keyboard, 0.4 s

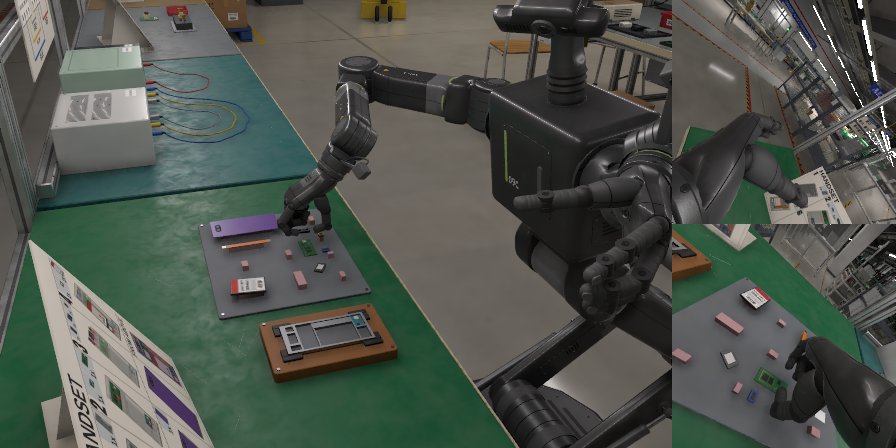R -63 637 1109, -1 100 0, -95 -1 -30, 17, tips 16 24 106, 17 68 106, 6 43 73, -10 40 65, -21 39 59. L 199 284 489, -96 15 -24, -26 -11 96, 96, tips 15 12 123, 21 -106 124, 4 -106 125, -13 -107 122, -28 -104 102. Base. Camera 665, 0 48 88, 100 0 0

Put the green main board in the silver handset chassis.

R> f1 z3 thumb 0 -3 1 index -1 4 2 middle 0 0 2 ring 0 0 1
